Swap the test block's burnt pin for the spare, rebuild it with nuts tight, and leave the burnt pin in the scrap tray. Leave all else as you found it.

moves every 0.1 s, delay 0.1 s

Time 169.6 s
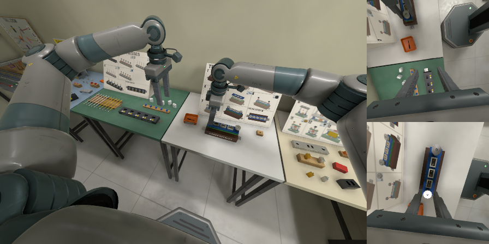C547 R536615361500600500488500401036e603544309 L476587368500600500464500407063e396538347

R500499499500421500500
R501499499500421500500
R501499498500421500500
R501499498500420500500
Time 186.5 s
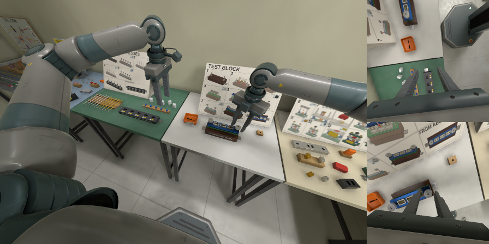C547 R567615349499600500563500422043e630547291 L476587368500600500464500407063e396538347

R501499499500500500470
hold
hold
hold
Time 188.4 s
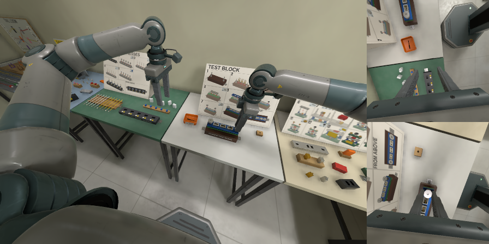C547 R567616349500600500463500407025e630546291 L476588368500600500464500407063e396538347

R500499499500541499500
R500499499500540499500
R500499499500539499500
R500499499500533500500
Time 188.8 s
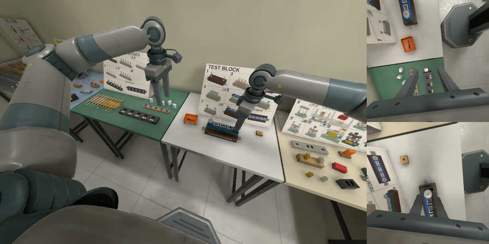C547 R567616349500600500428500430025e629546291 L476588368500600500464500407063e396538347

R500499499500526500500
R500499499500519500500
R500499499500516500500
R500499499500515500500e498496501
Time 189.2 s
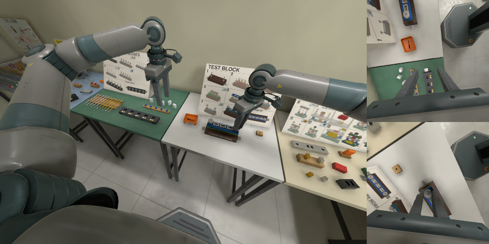C547 R567616349500600500412500452025e629546291 L476588368500600500464500407063e396538347

R500499499500515500500
R500499499500515500500
R500499499500515500500
R500499499501514500500
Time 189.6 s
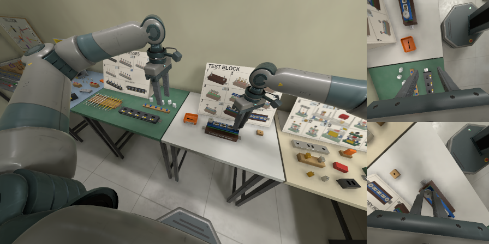C547 R567615349500600500406500465025e629544291 L476586368500600500464500407063e396538347

R500499499501514500500
R500499499500515500500
R500499498500515500500
R500499499500498500500
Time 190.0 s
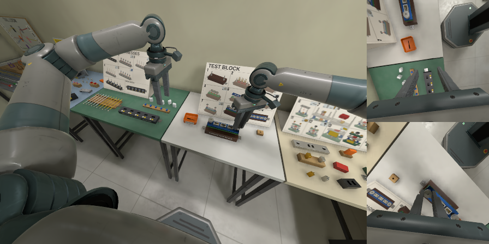C547 R567615349500600500403500478025e629543291 L476586368500600500464500407063e396538347

hold
hold
hold
hold
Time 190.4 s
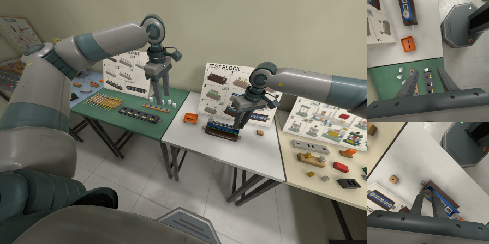C547 R567615349500600500403500476025e629544291 L476586368500600500464500407063e396538347

R500499499500498500528
hold
hold
hold
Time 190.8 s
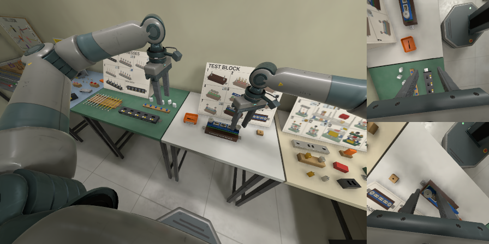C547 R567615350500600500403500475053e629544291 L476586368500600500464500407063e396538347

R501498498
R501495498
R501489498
R501479498500498500500
R502470496500494500540
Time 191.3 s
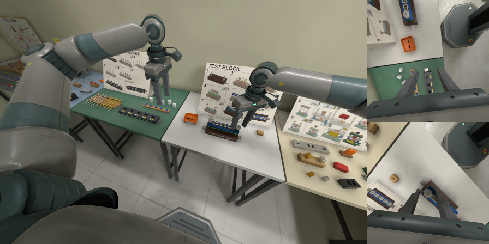C547 R567613349500600500403500474053e629542291 L476586368500600500464500407063e396538347

R506463489500484500540
R512459480500471500540
R519458470500455500512
R523459462500444501500
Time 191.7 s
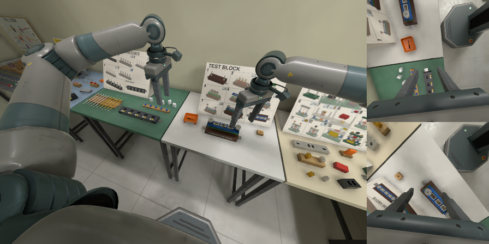C547 R570602346500600500410500457098e633537287 L476586368500600500464500407063e396538347

R524463461500441501500
R522469464499446500500e522490472
R517477473499458500500
R512484481499471500500
